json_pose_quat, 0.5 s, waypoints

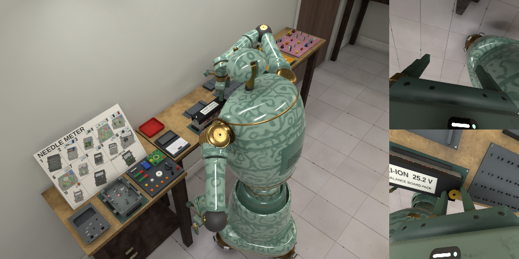R 403 -136 897, 0 -1 -100, 51 -86 1, 31. L 108 341 497, 0 0 -100, 1 -100 0, 110. Base. Camera -459 844 1983, 53 -46 -71, -71 -70 -7
{"right": {"position": [0.403, -0.136, 0.897], "rotation": [0.007, 0.964, 0.264, -0.004], "gripper": 0.031}, "left": {"position": [0.108, 0.341, 0.497], "rotation": [0.001, -1.000, -0.004, 0.002], "gripper": 0.110}, "base": [0.000, 0.000, 0.000]}

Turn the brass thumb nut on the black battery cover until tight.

{"right": {"position": [0.403, -0.135, 0.897], "rotation": [0.007, 0.949, -0.317, 0.000], "gripper": 0.000}}
